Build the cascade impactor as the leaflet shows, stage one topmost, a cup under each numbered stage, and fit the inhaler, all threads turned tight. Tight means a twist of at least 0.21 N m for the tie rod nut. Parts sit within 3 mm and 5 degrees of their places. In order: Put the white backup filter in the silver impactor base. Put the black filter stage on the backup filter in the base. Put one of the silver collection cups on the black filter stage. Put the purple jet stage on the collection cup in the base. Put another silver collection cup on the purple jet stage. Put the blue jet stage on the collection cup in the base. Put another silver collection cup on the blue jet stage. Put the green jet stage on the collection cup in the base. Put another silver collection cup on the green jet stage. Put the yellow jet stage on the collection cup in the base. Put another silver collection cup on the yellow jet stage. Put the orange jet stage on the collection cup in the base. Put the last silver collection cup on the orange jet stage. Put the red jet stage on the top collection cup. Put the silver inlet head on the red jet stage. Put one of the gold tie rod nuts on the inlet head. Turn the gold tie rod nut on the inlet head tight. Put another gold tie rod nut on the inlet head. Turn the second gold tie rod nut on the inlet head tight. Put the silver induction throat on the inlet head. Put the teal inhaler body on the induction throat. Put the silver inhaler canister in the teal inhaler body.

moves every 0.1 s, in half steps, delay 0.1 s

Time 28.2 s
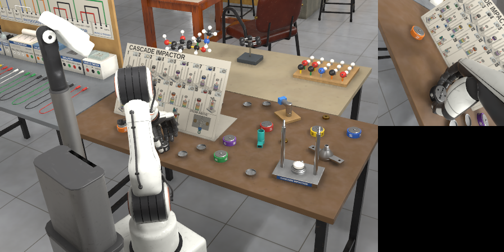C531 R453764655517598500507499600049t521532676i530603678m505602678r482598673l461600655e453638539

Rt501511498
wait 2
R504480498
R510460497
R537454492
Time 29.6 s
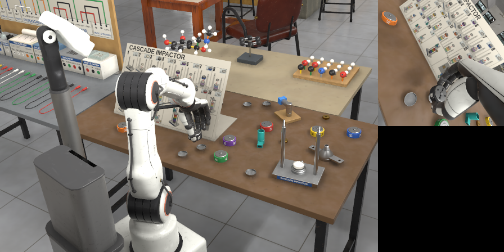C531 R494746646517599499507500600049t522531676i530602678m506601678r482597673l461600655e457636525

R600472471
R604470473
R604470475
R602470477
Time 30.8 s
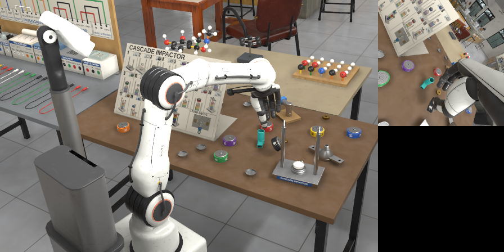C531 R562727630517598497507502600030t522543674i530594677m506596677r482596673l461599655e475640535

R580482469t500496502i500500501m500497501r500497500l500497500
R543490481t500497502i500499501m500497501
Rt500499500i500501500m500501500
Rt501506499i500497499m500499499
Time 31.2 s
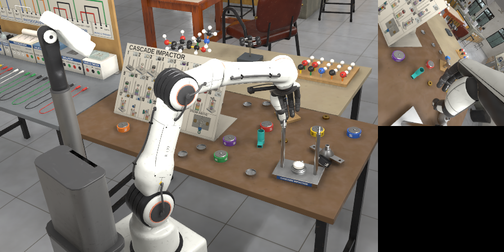C531 R573725626517598497507502600033t521540676i530594678m506594678r482593673l461596655e481642536

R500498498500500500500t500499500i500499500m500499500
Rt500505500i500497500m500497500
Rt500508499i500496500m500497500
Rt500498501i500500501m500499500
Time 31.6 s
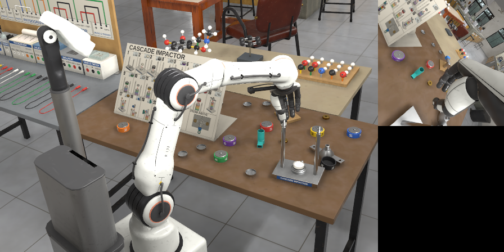C531 R573725626517599497507502600026t522544676i530591677m506592678r482593673l461596655e481642536

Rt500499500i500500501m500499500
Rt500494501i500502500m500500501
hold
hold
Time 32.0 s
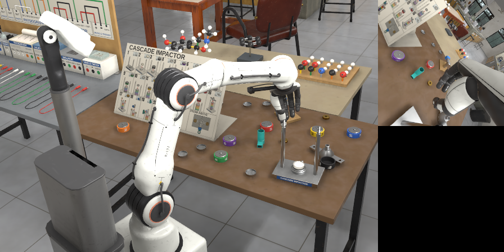C531 R573725626517598497507502600029t522541676i530592678m506592678r482593673l461596655e481642536

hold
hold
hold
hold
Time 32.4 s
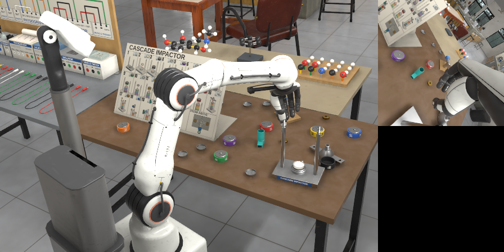C531 R573725626517598497507502600030t522541676i530592678m506592678r482593673l461596655e481642536

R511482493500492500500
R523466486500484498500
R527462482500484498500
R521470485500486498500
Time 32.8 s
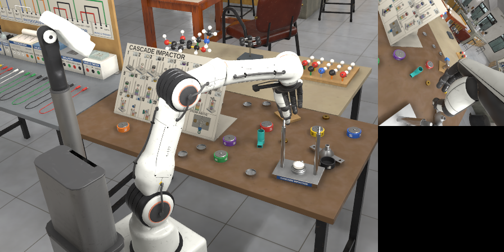C531 R577720624518598499498502600030t522541676i530592678m506592678r482593673l461596655e484643537

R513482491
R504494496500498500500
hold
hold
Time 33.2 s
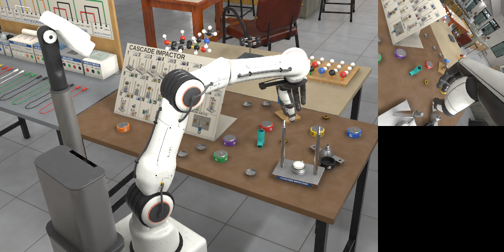C531 R579718623519598500494501600030t522541676i530592678m506592678r482593673l461596655e486644537

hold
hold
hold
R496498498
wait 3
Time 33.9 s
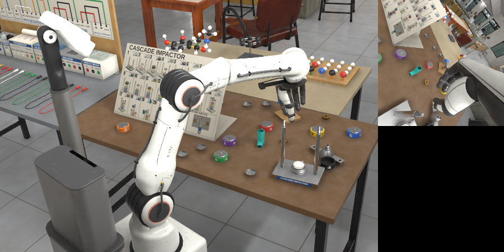C531 R579718623519598500495502600030t522541676i530592678m506592678r482593673l461596655e485643537

Ri500500501
Rt499494502i499508503m500495496r500499499
Rt499477504i497521504m501479479r501484489l502492497
Rt500465503i494542501m502473455r503464462l507471482
Rt501453497i493543497m503477441r503467440l511458455
Rt501465495m502490455r502483441l507469441
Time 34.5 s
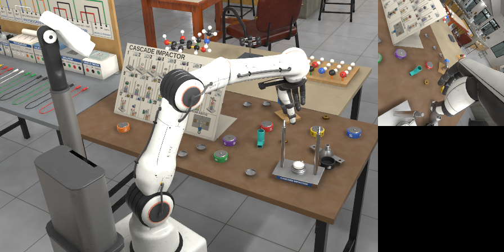C531 R579718623519598500495501600061t521513680i525625682m507566644r484565648l465575645e485643537

Ri497516496m501497478r501500465l502489450
R500498500t500492498m500499492r500502482
Rm500501494l501501494
Rr500499495l501500498
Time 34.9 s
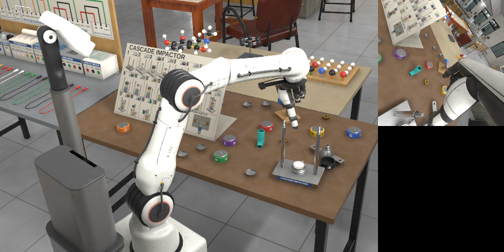C531 R579718623519598500495501600097t521485675i521647677m509560610r486558597l470555587e486643537

Rm500501497l500501498
Rl500501498
R498498498l500501499
hold
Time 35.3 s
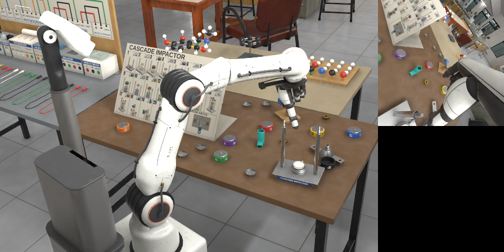C531 R579718623519598500495502600099t521484675i521647677m509562606r486557594l470555585e486643537

Rt500503501i500499500
R515508493500494500500t500512501i500494501
R539524489500484498500t500517501i500489501
R559540482502474496500t500514501i500491500
R568546476502468496500t500512500i500493499
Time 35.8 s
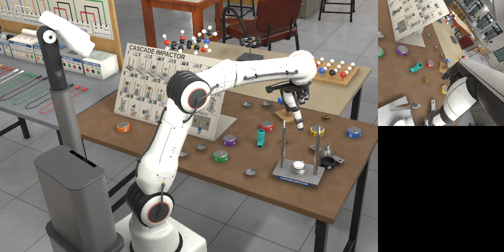C531 R586723621520598502483501599076t522500676i521634679m509562606r486557594l470556585e493647539

R570550471502464496500t500513500i500493499
R566550466502464496500t500513500i500490500
R563550462502464496500t500512500i500490500
R559550460502464496500t500510500i500489500
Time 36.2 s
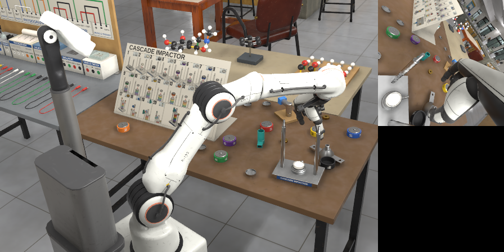C531 R601734615522597510456501590057t522515677i522623678m509562606r486557594l470556585e511660542

R553554459502464496500t500502500i500489500
R545554463502464496500t500502500i500491500
R530552472502470496500t500502500i500495500
R515552483502480498500i500498500
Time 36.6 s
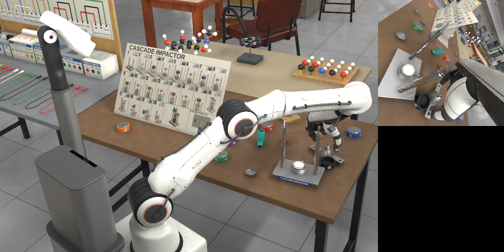C531 R611746607521596518434500575046t522519677i522612678m509562606r486557594l470556585e525676542

R504538494500490500500t500501500i500497500r500500499
Rt500505499i500492499m500500497r500501497l500500498
R498500500t500502500i500497500m500500499r500500499l500500499
Rt500501500i500502500m500500501r500500501
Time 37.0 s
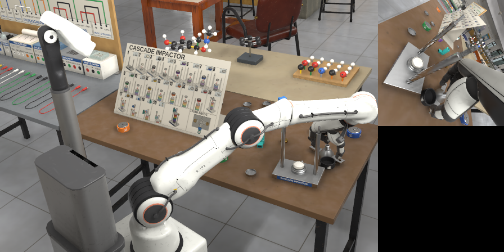C531 R612751607520596519431500572039t522523676i522606678m509562604r486557592l469556584e528680542

Rm500500502l501500501
R500504498500500498500t500499500r500500501
R500516496502500496500
R500534496
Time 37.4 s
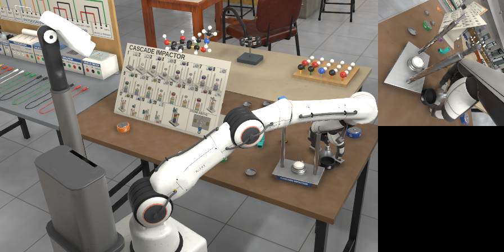C531 R612753607521596519431500572043t522522676i522611678m509562606r486557594l470556584e527679542

R500552496t500502500i500499500
R500552498t500508500i500494500
R498538498t500513500i500488500
R498514500t500512500i500488500
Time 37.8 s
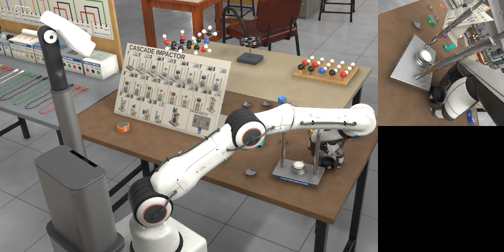C531 R612763606521596520431500572033t522529677i522605678m509562606r486557594l470556585e529681542

R498502500t500501500i500488500
Rt500503499i500495499m500500499r500500499
Rt501511498i502488497m500500496r500500496l500500497
Rt501522495i502484495m500499495l501500496
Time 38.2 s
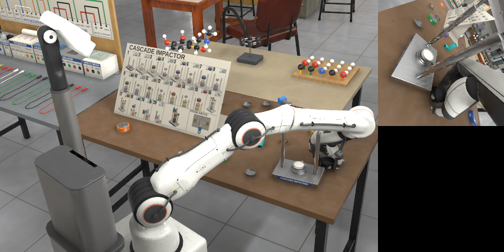C531 R612764606521596520431500572031t521529677i522601678m509562603r486557592l470556583e529681542

Rt502522496i502483496m500500495r500500496
Rt502522496i502481496m500500495r500500496l501501496
Rm500500495r500500496
Rm500500496r500501496l501501497
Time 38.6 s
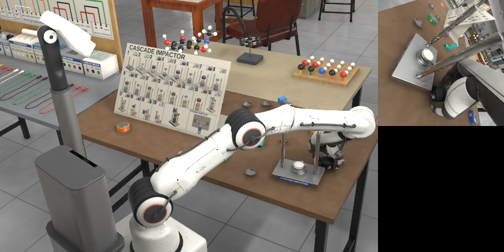C531 R613764606521596520431500572029t521531676i522602678m509561597r486557587l470557578e529681542

Rm500500496r500501496l500501497
Rm500500496r500501496l500501497
R498484500m500500496r499501496l500501497
R498462500m500501496r499501497l500501497
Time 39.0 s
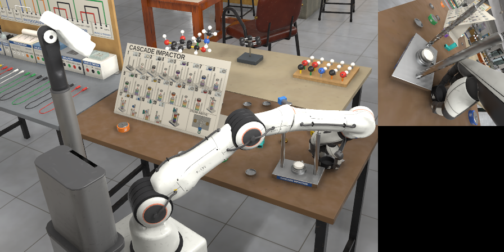C531 R612763606521596520431500572029t522531677i522602678m509561592r486558583l470558575e529681542

R496444506500504498500
R489440513500510498500m500502498r500502498l500501498
R474448524500520500500
R459458537500530500500
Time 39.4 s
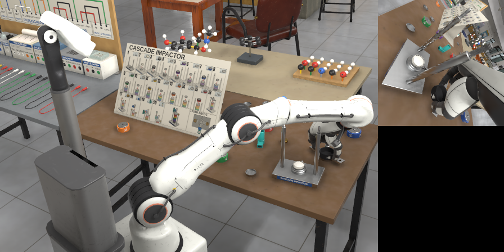C531 R610752609523596518437501578030t522531677i522602678m509563589r486559580l469559572e523673542

R445466546500534500500r499502499
R433478546500536500500
R423486545500536498500
R415490542502538498500
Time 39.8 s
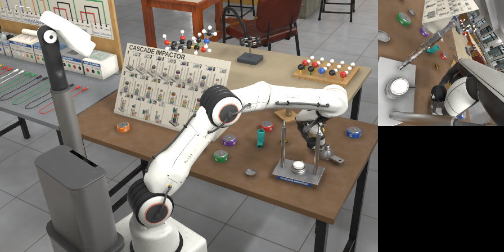C531 R597747619527596510460501592030t522531677i522602678m509564589r485561580l469559572e507657542

R413494538502538498500
R410498532502536498500
R406500524500536500500
R403504516500536500500
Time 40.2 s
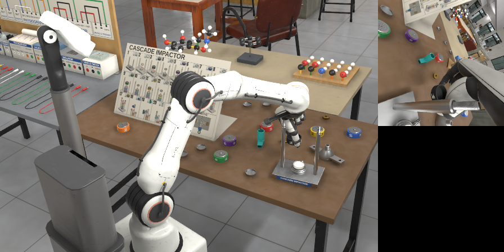C531 R578747626529596502489501599030t522531677i522602678m509564589r485561580l469559572e488645540

R405508508502534498500
R406512500500534498500
R418512495500530500500
R436510494500522500500
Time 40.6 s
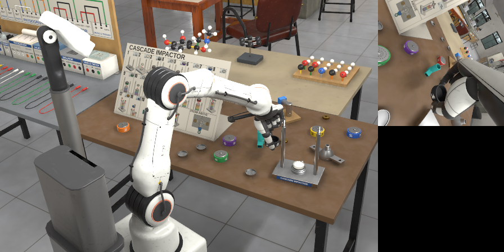C531 R559749626530595496515500599030t522531677i522602678m509564589r485561580l469559572e472639534

R448510495500518500500
R454508495500516500500
R454508495500516502500
R458508495500516502500
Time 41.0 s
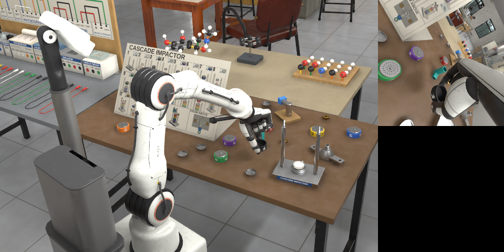C531 R548751625529595492528499596030t522531677i522602678m509564589r485561580l469559572e465637530

R462508495498516500500
R462506495498516500500
R462508495500516500500
R462510493500518502500
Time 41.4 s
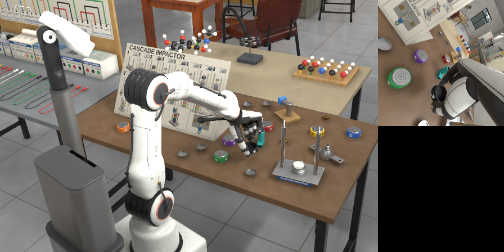C531 R539754624528595488539500592030t522531677i522602678m509564589r485561580l469559572e462637528

R464512494500520500500
R464514496500522500500
R468516496500520500500
R478524497500514500500
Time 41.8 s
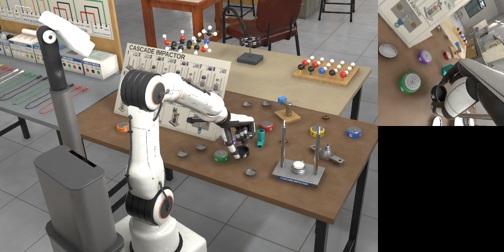C531 R532757623525595485553500585030t522531677i522602678m509564589r485561580l469559572e460636527

R486526497500508500500
R494516498
R498504500
hold
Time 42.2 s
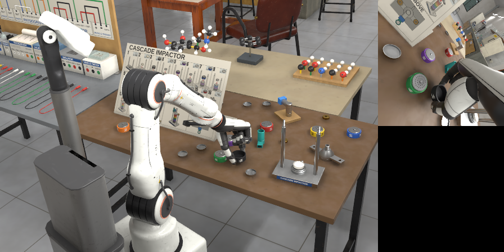C531 R530761623525595484556500583030t522531677i522602678m509564589r485561580l469559572e461637530

hold
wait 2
R500498496
R502500496
hold
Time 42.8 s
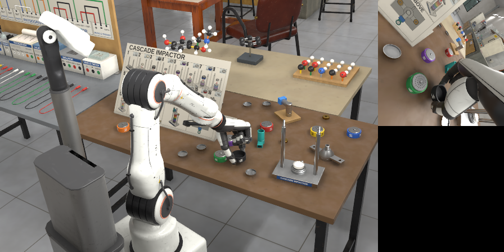C531 R530761623525595484556500583030t522531677i522602678m509564589r485561580l469559572e461637529

hold
hold
R498504498
R498510498
R500512498
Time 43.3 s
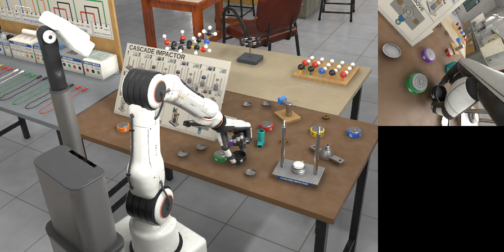C531 R530762623525596484556500583030t522531677i522602678m509564589r485561580l469559572e461637530

R502508500t502515497i501485497
R500504498t500505499i500495499
Rt500499500i500501500
Rt500499500
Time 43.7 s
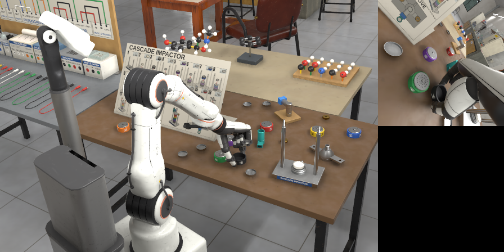C531 R530763623525595484556500583031t522531676i521603678m509564589r485561580l469559572e462637531

Rt500498500i501501500
Rt500498500i500502500
Rt500494500i500506500m500499502r500499502l500499502
Rt500492500i500509500m500499508r501496505
Ri500506500m500499508r500497509l501497507
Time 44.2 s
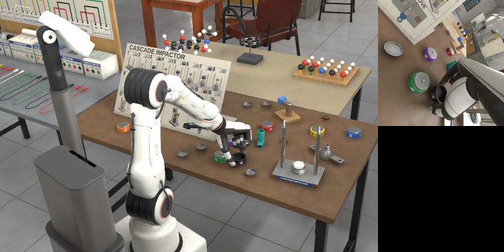C531 R530764623525595484556500583038t522526677i522608678m509563590r485560581l469559573e462637531

Rm500500509r500499506l501498505
R500498500m500500508r500500504l502497505
Rm500499507r500500503l501499506
hold
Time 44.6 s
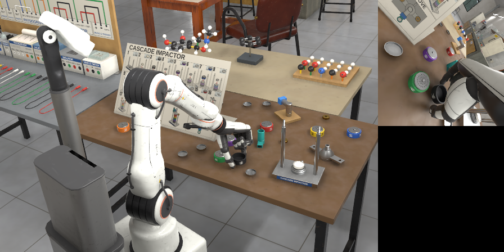C531 R530763623525595484556500583045t522521677i522612678m509562602r486558588l470555579e462637531

R498500498494500494500m500500502r500500503
R496500500491500487500r500500503
R496502502487500479500r500500503l500500501
R494502504484500475500
